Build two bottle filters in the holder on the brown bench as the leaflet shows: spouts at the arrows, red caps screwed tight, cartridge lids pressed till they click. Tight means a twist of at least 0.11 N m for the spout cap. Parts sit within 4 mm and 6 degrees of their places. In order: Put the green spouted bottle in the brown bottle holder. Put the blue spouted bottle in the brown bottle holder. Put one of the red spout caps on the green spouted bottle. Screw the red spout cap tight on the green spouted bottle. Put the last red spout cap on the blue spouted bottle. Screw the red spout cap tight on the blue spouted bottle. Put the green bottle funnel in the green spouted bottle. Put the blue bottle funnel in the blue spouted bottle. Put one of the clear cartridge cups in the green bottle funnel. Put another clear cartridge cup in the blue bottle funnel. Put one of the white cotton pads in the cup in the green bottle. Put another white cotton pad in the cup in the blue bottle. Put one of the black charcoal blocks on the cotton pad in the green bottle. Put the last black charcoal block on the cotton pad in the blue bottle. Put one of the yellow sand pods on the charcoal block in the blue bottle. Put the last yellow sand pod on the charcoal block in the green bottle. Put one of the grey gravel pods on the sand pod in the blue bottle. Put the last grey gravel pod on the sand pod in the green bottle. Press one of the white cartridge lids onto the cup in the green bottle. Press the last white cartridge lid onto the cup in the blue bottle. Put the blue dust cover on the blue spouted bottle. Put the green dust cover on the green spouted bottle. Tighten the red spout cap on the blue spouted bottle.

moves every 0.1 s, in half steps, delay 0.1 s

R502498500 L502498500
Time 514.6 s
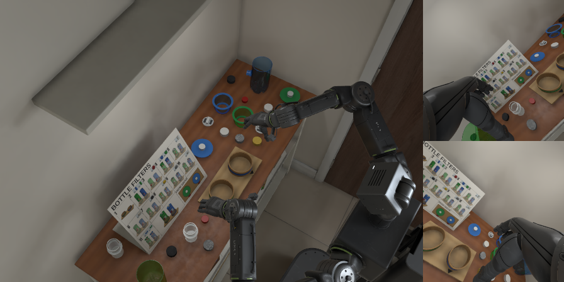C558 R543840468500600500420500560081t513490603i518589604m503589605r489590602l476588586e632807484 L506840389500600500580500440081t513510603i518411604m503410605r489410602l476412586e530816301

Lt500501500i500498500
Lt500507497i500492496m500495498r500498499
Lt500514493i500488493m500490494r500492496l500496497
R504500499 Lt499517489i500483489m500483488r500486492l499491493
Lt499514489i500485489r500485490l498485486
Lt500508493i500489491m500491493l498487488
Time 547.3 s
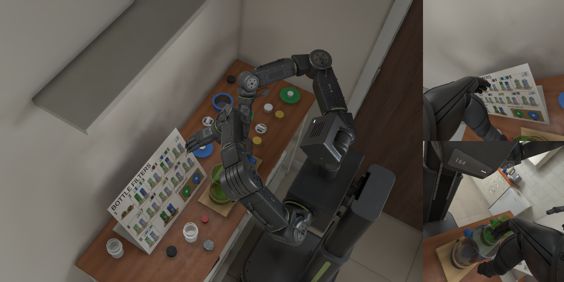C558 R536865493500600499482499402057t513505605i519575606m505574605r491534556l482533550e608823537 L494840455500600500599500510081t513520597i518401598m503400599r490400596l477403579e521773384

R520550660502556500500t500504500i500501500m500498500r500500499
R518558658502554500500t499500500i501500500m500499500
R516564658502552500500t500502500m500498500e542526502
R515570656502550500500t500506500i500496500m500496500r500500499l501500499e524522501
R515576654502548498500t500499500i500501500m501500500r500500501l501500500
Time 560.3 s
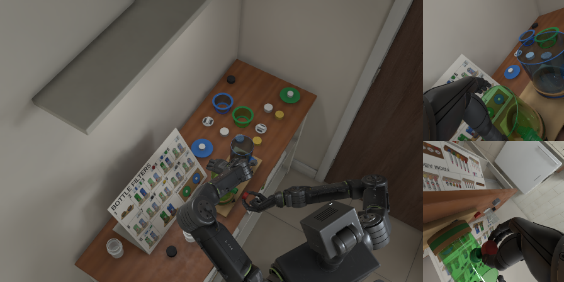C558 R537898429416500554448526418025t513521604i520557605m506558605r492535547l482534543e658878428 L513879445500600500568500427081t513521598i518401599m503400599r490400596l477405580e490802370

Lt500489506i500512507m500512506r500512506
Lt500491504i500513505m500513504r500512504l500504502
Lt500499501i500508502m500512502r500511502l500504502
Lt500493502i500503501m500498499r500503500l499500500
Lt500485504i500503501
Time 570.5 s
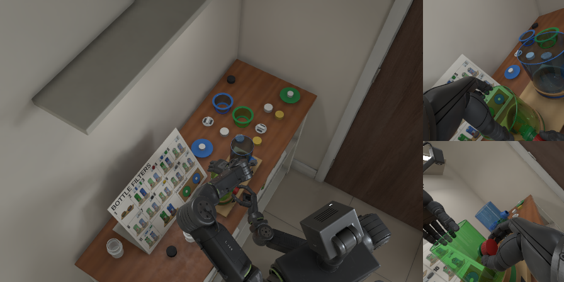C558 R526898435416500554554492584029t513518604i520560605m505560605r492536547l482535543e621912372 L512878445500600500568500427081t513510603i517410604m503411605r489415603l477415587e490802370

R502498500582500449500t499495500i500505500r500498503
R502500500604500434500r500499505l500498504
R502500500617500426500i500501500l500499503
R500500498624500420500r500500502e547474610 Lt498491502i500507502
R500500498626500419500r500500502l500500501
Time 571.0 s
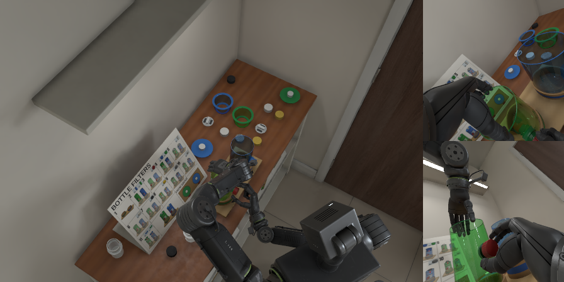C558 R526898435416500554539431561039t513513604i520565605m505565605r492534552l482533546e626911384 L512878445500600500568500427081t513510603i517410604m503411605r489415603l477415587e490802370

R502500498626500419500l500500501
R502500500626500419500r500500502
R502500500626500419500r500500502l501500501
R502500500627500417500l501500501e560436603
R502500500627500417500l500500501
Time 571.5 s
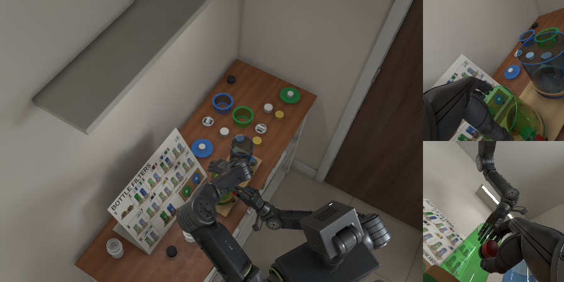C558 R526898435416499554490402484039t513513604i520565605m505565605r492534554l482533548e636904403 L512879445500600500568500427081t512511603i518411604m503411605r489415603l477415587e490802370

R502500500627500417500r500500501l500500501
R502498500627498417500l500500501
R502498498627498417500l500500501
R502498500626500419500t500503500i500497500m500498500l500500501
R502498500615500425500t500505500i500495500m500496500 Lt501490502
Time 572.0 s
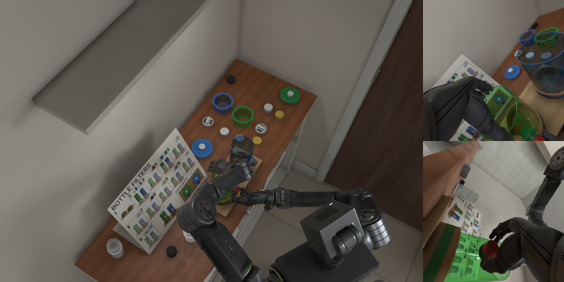C558 R526898435416500554452454425039t513513604i520565605m505565605r492534556l482533549e647891420 L513879445500600500568500427081t511511603i518411604m503411605r489415603l477415587e490802370

R504498501598500437500i500495500m500496500
R504496501565500457500t500504500i500495500m500496500
R502496500536500475500t500501500i500495500m500496500
Rt500499500i500495500m500496500
R500498498500500498500i500499500m500496500
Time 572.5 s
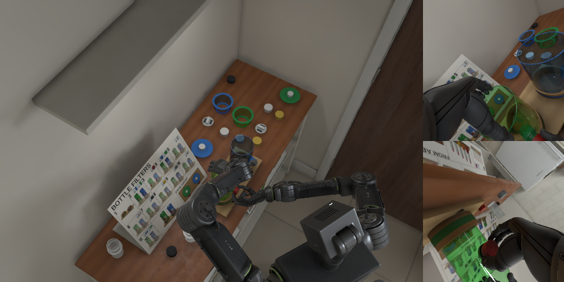C558 R527898435416499554448525419029t513517605i520558606m505559605r492534556l482533550e649879431 L513879445500600500568500427081t513510603i518410604m503411605r489415603l477415587e490802370

R500498498476500515500t500507499i499497499m500499500
R500498498451498532500t501521495i498490497m500493497r500500498l501500499
R498498498420498551500t503532489i498484495m500487494l501500498
R500498498398498567500t504532487i498483494m499485493r500500497e488574440
R500500498384500577500t504532487i498482494m499484493l500500498
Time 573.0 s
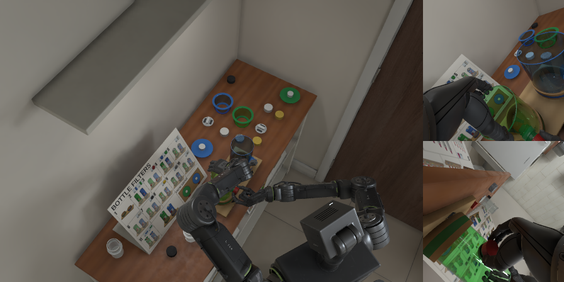C558 R526898435415500553447495415024t512520604i520556605m506557605r492534554l482533548e649882428 L513879445500600500568499427081t513509603i518410604m503411605r489415603l477415587e490802370

R502500498380502580500t504532487r500500498l500500498e464580426
R502500498378502582500r500500498
R502500500376502582500r500500498l500500498
R502500500376502582500
R502500500376502582500r500500498l500501498
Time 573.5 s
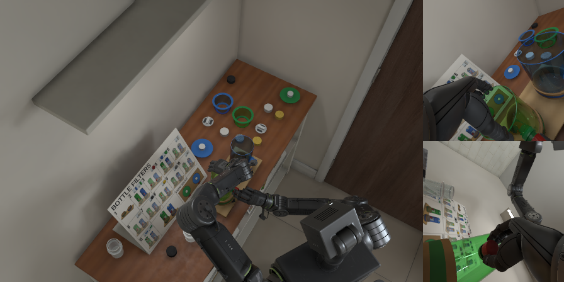C558 R526898435415500553472415455023t511520604i521555605m505557604r492534551l482533546e643897415 L513878445500600500568500427081t513509603i518410604m503411605r489415603l477415587e490802370

R502500500376502582500e439558405
R502502498374502581500t506532487r500500498l500501498
R500502498374502581500
R500502498374502581500 Lt498492502m500503501r501504501
R500502498374502581500r500501499l500501499e444528393
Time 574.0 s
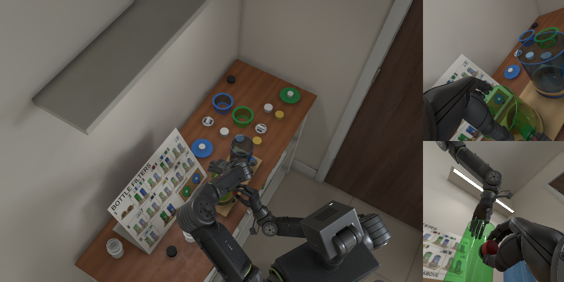C558 R526898435415500553522409535023t512520604i521555605m505557604r492534548l482534543e632908396 L513878445500600500568500427081t513509603i518410604m503411605r489415603l477415587e490802370

R500502498376502580500
R500502498387502573500 Lt499486504i500510503m501506501r500503500l500503501
R500502498404500563500
R500502498435500543500t509532487r499501499
R500502498462500525500
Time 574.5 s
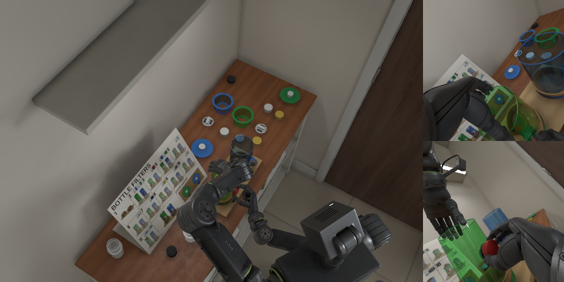C558 R526898435416499554552475582023t509521604i522555605m505557605r492535547l482535542e623912377 L513878445500600500568500427081t513512603i518412604m503412606r490416603l477418588e490802370

Ri495482493
hold
Rt513531487r500501500
hold
Rt511524492i497486495m500487495 Lt498489503i499506502m500502500l500502501
Rt504509499i499495499m500496499r500499500 Lt499496501i500502500m500501500r500501500l500500501
Rt499500500i500501500m500501500 Lt500501500i500499500m500499500r500499500l500499500
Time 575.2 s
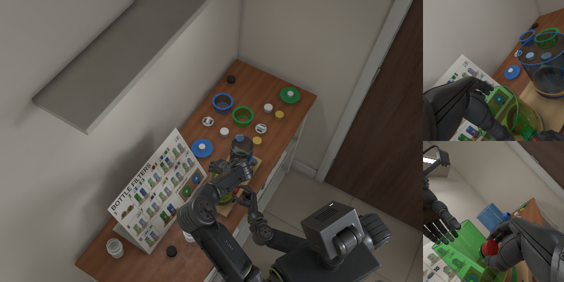C558 R526898435416499554554488584023t508521604i522555605m505557605r491536547l482535542e621912373 L513878445500600500568500427081t513512603i518411604m503413606r490416603l477419589e490802370

Rt500499500m499501500 Lt500501500m500499500r500498500l500498499
Rt500499500i499502500m499502500 Lt500501499i500499499m500498499r500497500l500497498
Rt500498500i499501500m500502500 Lt500502499i500498499m500497499r500497500l500496498
Rt501494500i499506500m500505500r500500501l500499501 Lt500504497i500493496m500494497r500493498l500493496
Rt503493500i499509499m500507500r500498502l500499503 Lt501506496i500490494m500492496r500490496l500490493
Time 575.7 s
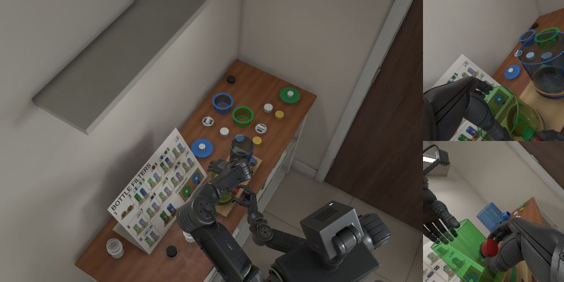C558 R526898435416499554553488584029t508518604i522559606m505560605r491535547l482535542e621912372 L512879445500600500568500427081t512517600i518410604m503410605r489413603l476414587e490802370

Rt504495500i499507499m500504500r500499505l501497504 Lt499505496i500492494r500491496
Rt503498500i499503500r500499503l501499504 Lt500501499i500493495m500496498r500494496
Rt502500500r500500502 Lt500499501i500499498r500497498
Rr500501503l500500501
Ri500499500l500500501 Lt500499500l500499500
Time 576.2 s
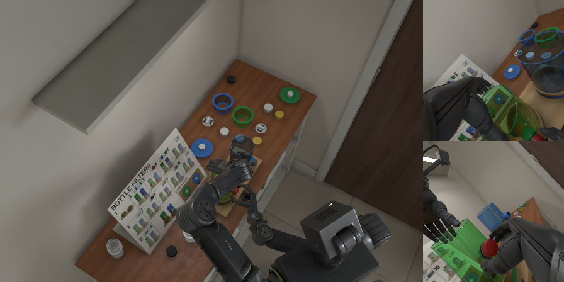C558 R526898435416499554553488584041t512512604i520566605m505565605r492534551l482533547e621912372 L512879445500600500568500427081t513520599i518401598m503402601r489402598l476405580e490802370

Rr500500504l500500501 Lt500499500i500501501
Rr500500502l500500501
Rl500500501
Rl500500501
Rl500500501
hold
Rl501500501
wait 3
L502498498
R502498500 L504498499
hold
hold
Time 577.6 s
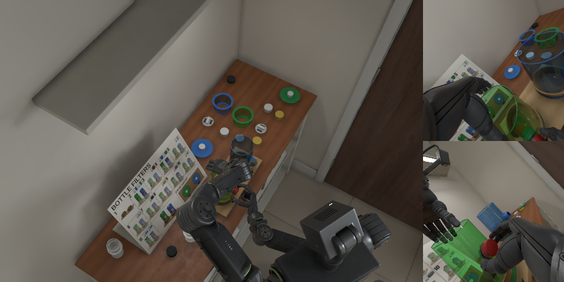C558 R526898435416499554553488584041t512513604i520566605m505565605r492534555l482533550e621912373 L512879445500600500568500427081t513519599i518402599m503402601r489402597l476404580e490802370

hold
R518500488 L502482498
R533500480500498500500t501498500i500503500m500503500 L502464498t500502499i500497498m500497498r500497498l500498498
R549500470502486500500t501494500i500506500m500506500 L502440500t498503498m500496497r500496497l500497497
R557498466504470499500e601502514 L506428503500502500500i500497498
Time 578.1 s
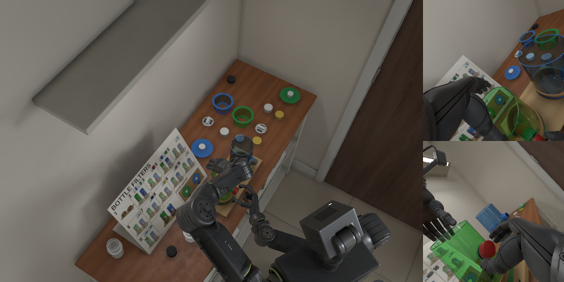C558 R529898434415500553553488584043t512512604i520567605m505567605r492534555l482533550e623912372 L513876445500600500568500427081t513520598i518401599m503401600r489400597l476404580e490801370

R559498466506454499500e628494538 L516430518500504500500t500502499
R557498466508440497500 L527444540500506500500t501501499
R553498465510432497500 L546468573500508502500
R548498462515428496500 L562490604500510502500e574528575
R542498459519426497500 L579496628502514500500e596544592
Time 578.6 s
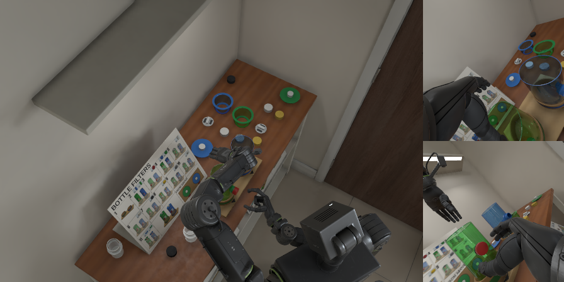C558 R539898426403499523523484596052t513507604i520572605m505571605r492534555l482533550e645911378 L517865452500600500566500425081t512522596i518399597m503398598r489398595l477403579e493798370

R536496457521426495500 L588496637502514500500
R531496454525426493500 L586500623504514501500e601572585
R523496451527428492500 L573508599504512501500e585580570
R513496447534432491500 L550510562e556564548
R503494448536434489500 L526508532
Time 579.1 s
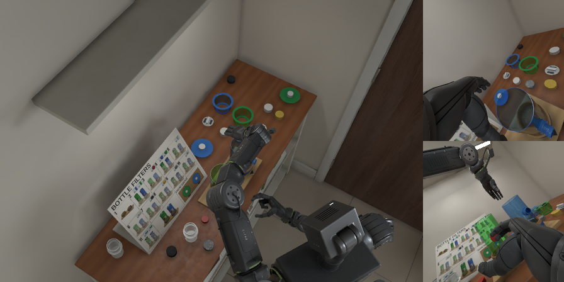C558 R545897416403503476476469592052t513507604i520572605m505571605r492534555l482533550e665900395 L532865476499600499559500419081t512522596i518399597m503398598r489398595l477403579e511809387

R493492447542436488500
R485490449546440486500
R470488451553446483500
R458484456557452482500
R439482463562460478500 L498500498500500500500
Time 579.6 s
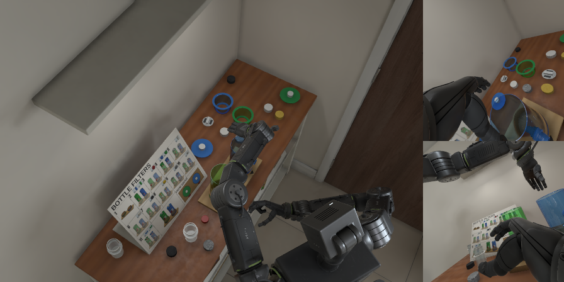C558 R544897407418519446444452567052t513507604i520572605m505571605r492534555l482533550e664885418 L534866478499600500558501419081t512522596i518399597m503398598r489398595l477402578e515813390

R423480471564466475500
R410480481567476469500
R400482490567484465500 L499498496
R395488501566494461500
R391494511563502456500
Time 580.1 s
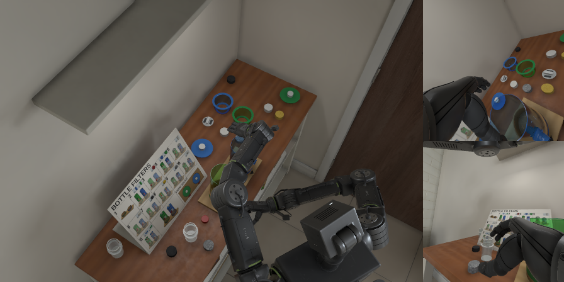C558 R529895401439559447422444528052t513507604i520572605m505571605r492534555l482533550e648876433 L534867479499600500558501419081t512522596i518399597m503398598r489398595l476402578e515814390

R392504519559508452500
R394512524554514449500
R397522530548518444500
R400532535545522442500
R406542539539524439500
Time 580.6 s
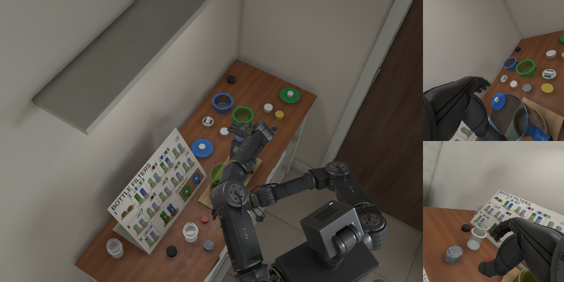C558 R510899407462589476408465516052t513507604i520572605m505571605r492534555l482533550e622871437 L534866478499600500558501419081t512522596i518399597m503398598r489398595l476402578e515813390

R414548540535526438500
R426548538526526443500
R441542530521522452500
R463528519512516469500
hold
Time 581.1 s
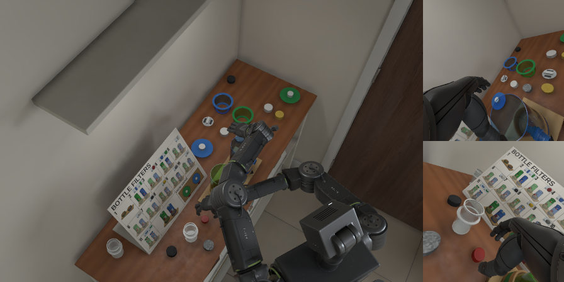C558 R496909415496600497404497527052t513507604i520572605m505571605r492534555l482533550e595862433 L533866478499600500558500419081t512522596i518399597m503398598r489398595l476402578e515813390

R494504503505504495500
R498500500
hold
hold
hold
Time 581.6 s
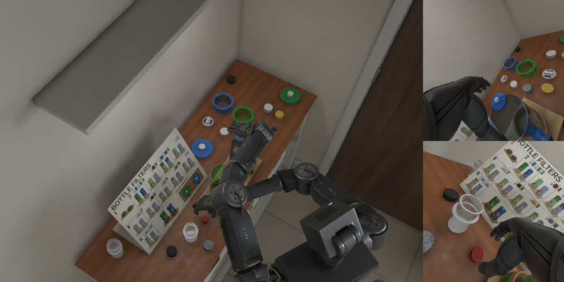C558 R495910416500600500404500529052t513507604i520572605m505571605r492534555l482533550e590861430 L534866478499600500558501419081t512522596i518399597m503398598r489398595l476402578e515813390

hold
hold
R500498498
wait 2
R501510496 L503510496
R501522496t500504500i500497500m500497500 L503520496500500498500t500498501i500502501m500502501r500502502l500501501
R501540496i500499500m500499500e497514492 L503536496t500497502i500503502m500501501e493536509
R502550498t500510500i499496500m500496500r500500499l500500499 L502546498t500499501i500502501m500502501e487550508
R502554498t500503500i500497500r500499500l500500501 L500550498t500497502i500502501e486558510
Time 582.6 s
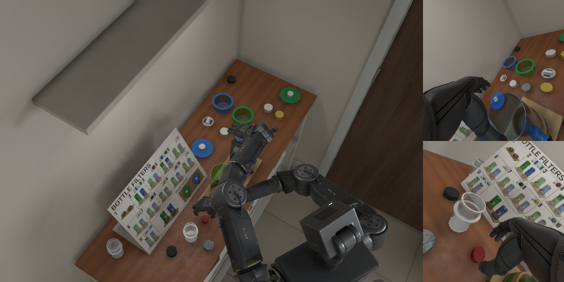C558 R494913416500600500404500529048t513509604i520570605m505570605r492534555l482533550e589862429 L534869478500600500558500419081t512521597i518400598m503399598r489399596l477403579e514815390

R502554500t500506500i500496500m500496500l500499500 L500550498500500500500t500500501i500499500e490558511
R502544498t500498500i500499500m500499500r500500501l500500501 L502540498t500501500i500499500e493546505
R502532498 L503530496e497536506
R502518498500500500500 Le499528506
L503508496
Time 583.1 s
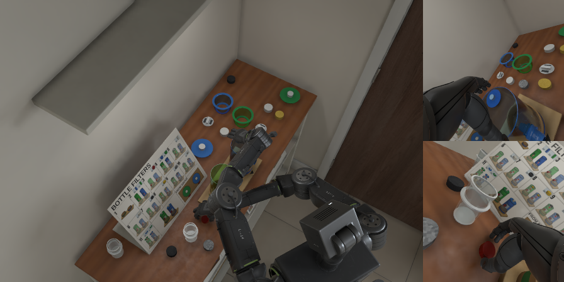C558 R494922416500600500404500529041t513513604i520567605m505566605r492534556l482533550e589866427 L534878478500600500558500419081t512521598i518400599m503400599r489400596l476403579e512824392

hold
R500500498t500503500i500497500m500497500 Lt500497501i500506503m500502502r500504502l500503502
Rt500505500i500495500m500495500 L500498498t500491505i500511506m500508505r500509505l500508506
Ri500495500 L500498498t500488506i500514506m500511506r500513505l500510507
Rt500504500i500495500m500495500 Li500513504m500512504r500512504l500510506
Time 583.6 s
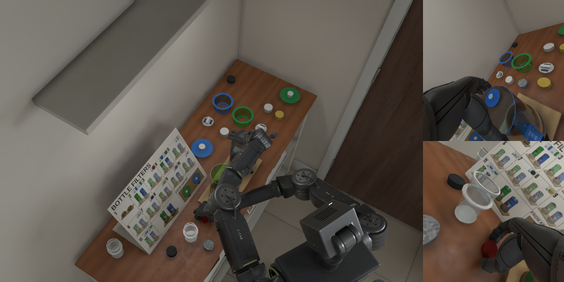C558 R494923416500600500404500529038t513514604i520564605m505564605r492534556l482533550e589867427 L534879478500600500558500419081t512518599i518405601m503403601r489404599l477407582e511826392

Rt500504500i500495500m500495500 Lt501497501i500501500m500512502r500510501l500508505
Ri500495500m500495500 Lt501491503m500498499r500501500l500501501
Rt500504500i500495500m501495500 Lt500483505i499502501m500497500r500499500
Rt500502500i500498500m500499500 Lt499477505i499508502m500499500r500498500
Rt500510498i499496499m500497499r500500498l500500498 Li499511503m500505501r501504501
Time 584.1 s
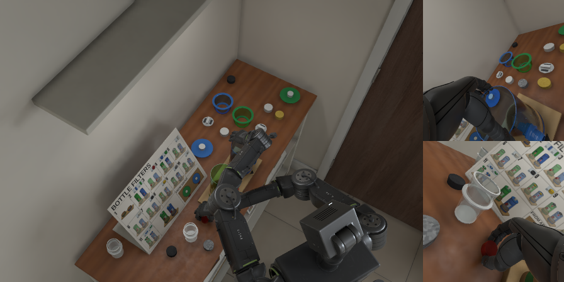C558 R494923416500600500404500529028t513518605i520558606m505558605r492534556l482533550e589867427 L534879478500600500558500419081t513512603i518409603m503409604r489413602l476415588e511826392

Rt501517496i499494498m500494497 Lt499482504i500512504m500507501r501506501
R502496498t501519495i499492498m500492497r500500497l501500498
R502480498t501511498i499495499m500495498l501500498 Lt498483503
R502460498m500494498r500500498 Lm500504500r500504501
R500442500r500500498l500500498 L500502498500498500500
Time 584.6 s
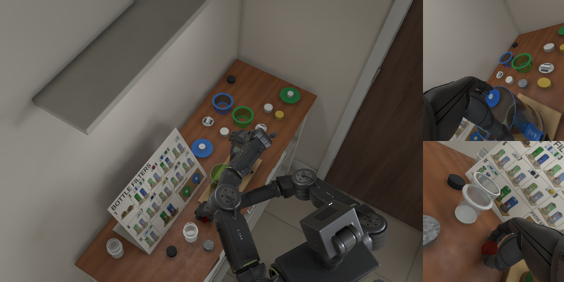C558 R494923416500600500404500529025t513520604i520557605m505558605r492534553l482533548e589866427 L534879478500600500558500419081t513510603i518410604m503411605r490414602l476415587e511826392

R500432498t501511497r500500498l500500498 L500500498500494500500
R500436498
R502448498r500500498l500501498
R502466498
Lt501485503i499511503r500504501
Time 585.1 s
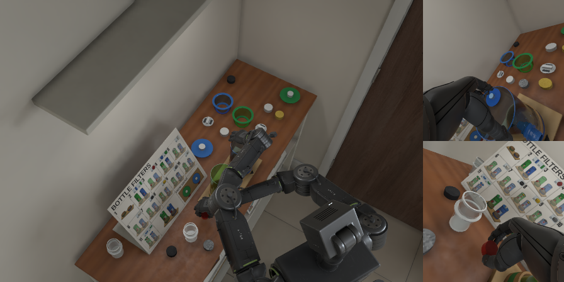C558 R494913416500600500404500529026t513520604i520558606m505558605r492534551l482533546e589862429 L534879478500600500560500420081t511509604i518410604m503411604r489414602l476415587e512826392

R500492498r500501498l500501498
hold
hold
R500498498
R505498497502498500500r499501499
R523498493508488497500
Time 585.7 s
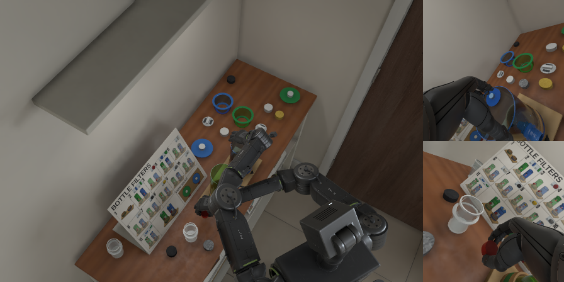C558 R494910416500600500404500529026t513520604i520558606m505558605r492535548l482535543e589861430 L534879478500600500560500420081t512509604i518411604m503411604r489414602l476415587e512826392

R548500491517476492500
R577500486526462489500e548480535
R597498487534452489500t501512497i500494498r500501500e561470543
R611496487540444489500t502514497i500493498m499493498e572464546
R614494492544442490500t502515496i499492498m499492497e578462545
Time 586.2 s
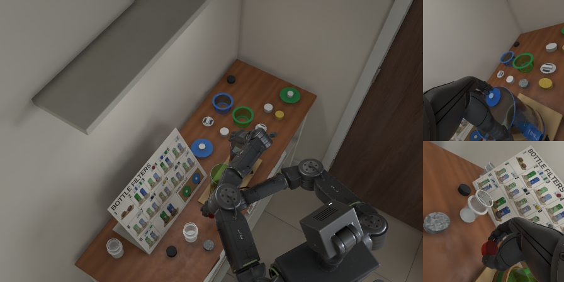C558 R503909415503599512401501514026t513520604i520557605m505558605r491536547l482535543e595858434 L534879478500600500560500420081t512509604i518411604m503411604r489414602l476415587e512826392

R616492496544440492500t502516496e583460542
R613490504545440494500t501518496i499491498m500491497e586458538
R609488511545440496500
R606484521547440498500
R601480530546442500500
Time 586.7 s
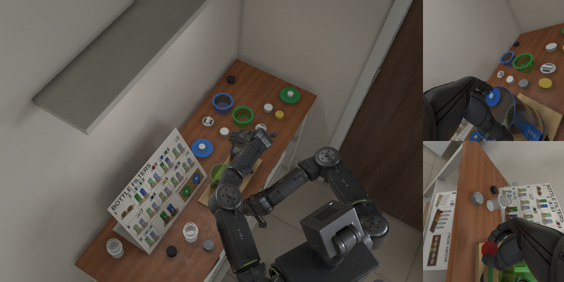C558 R524908416496591541403506476025t514520604i521557605m505558605r491536547l482535543e611851443 L534879478500600500560500420081t512509604i518411604m503411604r489414602l476415587e512826392

R597478542548442501500
R594476551550444503500 Lt500486503m500504501r501504501
R590472561552444505500e623444501 L501500496
R583470570552446507500
R578470578553446507500
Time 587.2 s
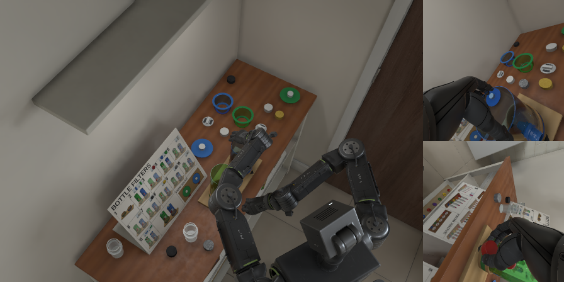C558 R542903425474574562418517445025t514520605i521557605m505558605r491536547l482535543e633843446 L534879479500600500560500420081t512510603i518411604m503412605r489415603l476415587e512826392

R569472582553448507500
R563474586555450510500
R554478588555452510500t500512497i498494499m500493498
R544482587557452512500
R534490586559454512500i499494498
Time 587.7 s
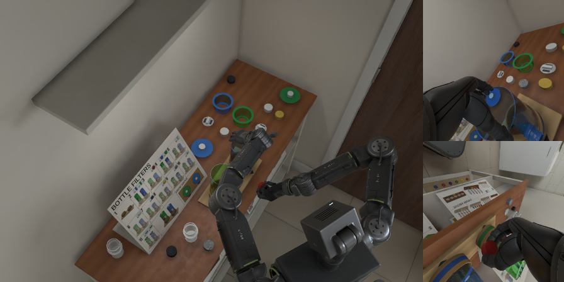C558 R554897442446547570439535429025t514520605i521557605m505558605r491536547l482535543e656834442 L534879478500600500560500420081t512510603i518411604m503412605r490415603l476415587e512826392

R525498580559456510500
R516506573561458511500
R507514566559460510500t500513497
R501520553555466510500
R496522540545472508500
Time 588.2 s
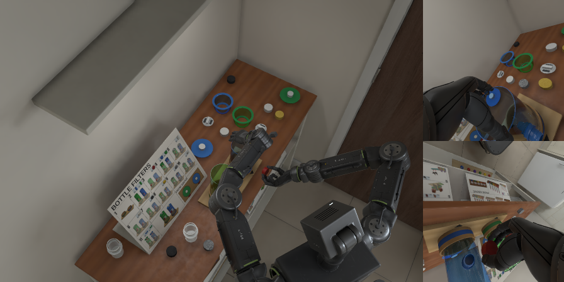C558 R558895457423515562456559432025t513520605i520557605m505558605r491536547l482535543e665837438 L534879478500600500560500420081t512510603i518411604m503412605r490415603l476415587e512826392

R497516524532482504500
Rt501515496i499493499m500492498
Rt501513497i499494499m500493498
hold
hold
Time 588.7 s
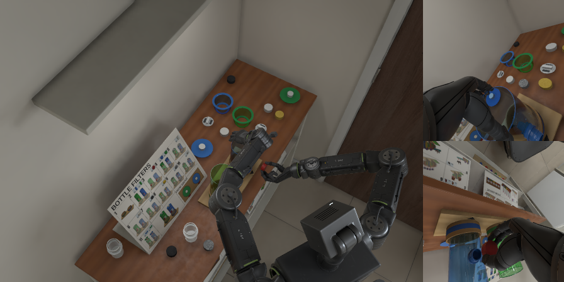C558 R558898462415500553463571440025t513520605i521557605m505558606r491536547l482535543e666845437 L534879478500600500560500420081t512510603i518411604m503412605r490415603l476415587e512826392

R495500505500496502500
R492502513500492502500t501514496i498493498m500492497
R485502518
R477500519502494500500
R471498518
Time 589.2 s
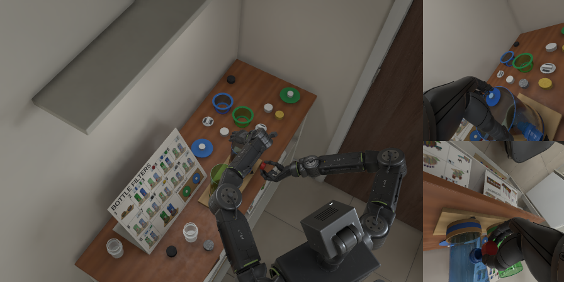C558 R557898464414500551464570439025t513520604i520557605m505558605r491536547l482535543e665846437 L534879478500600500560500420081t512510603i518411604m503412605r490415603l476415587e512826392

R467496518
R470498516500500500500
R472498514
R479498509
R483498506
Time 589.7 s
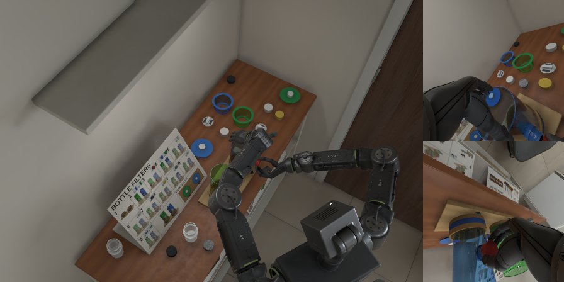C558 R552898467413499550464571439025t513520604i519557605m505557605r491536547l482535543e660846440 L534879478500600500560500420081t512510603i518411604m503412605r490415603l476415587e512826392

R490498503
Rt500516496
Rt500518495i499491498m500491497
Rt501520494i499490497m500490496
Rt501521494
hold
R498498498496500501500t501522493i499490497m500489496
R496498497476500515500t501523493i499489497
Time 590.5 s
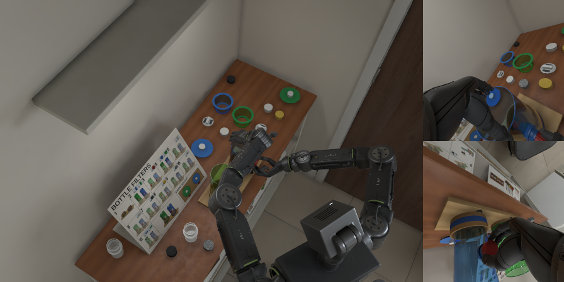C558 R549898469413499550464571439024t513520604i520556605m505557605r491536547l482535543e658846441 L534879479500600500560500420081t512510603i518411604m503412605r490415603l476415587e512826392

R496498497449500529500
R498498498416500549500t501523492
R498498500394500562500 Lt502486503r499504501
R498496500379500572500
R498496502374500577500e467598473
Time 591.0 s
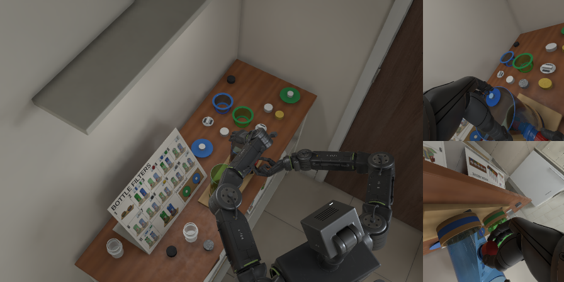C558 R549899468413501550454537419024t512520604i521555605m505557605r491536547l482535543e659857438 L534879478500600500560500420081t511510603i518411604m503412605r489414603l476415587e512826392

R500496502372500579500
R500496502370502579500
R500496502370502579500t504523493m500488496
R500496500370502579500
R500498500370502579500e458580456
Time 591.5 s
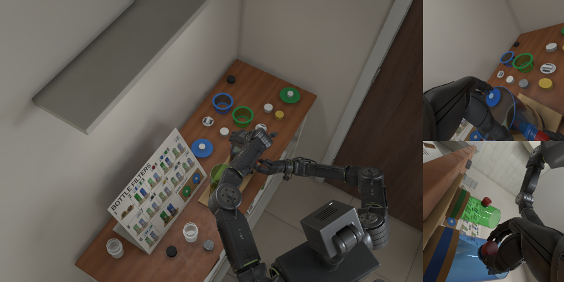C558 R549898468413501549459443428024t512520604i521555605m505557605r491536547l482535543e653874432 L534879479500600500560500420081t512509603i518411604m503411605r488415603l476415587e512826392

R500498500370502579500
R500500502368502578500
R500500500368502578500
R500500500368502578500e483560445
R498500500370502575500 Lt499487503i499512503m501504501r502503501
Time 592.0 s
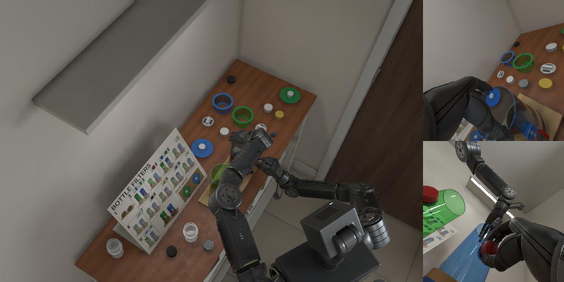C558 R549898469413500549502400503024t514520604i521555605m505557605r491536547l482535543e648888423 L534879478500600500560500420081t513509604i518411604m503411605r488415603l476415587e512826392

R498502498381500568500
R498502498399500559500t501518495i498492498m500491497
R498502498430500541500t500506499i499497499m500497499 Lt497486503i499511503r501502500
Rt500499500i500500499m500501500
Rt500498500i500501500
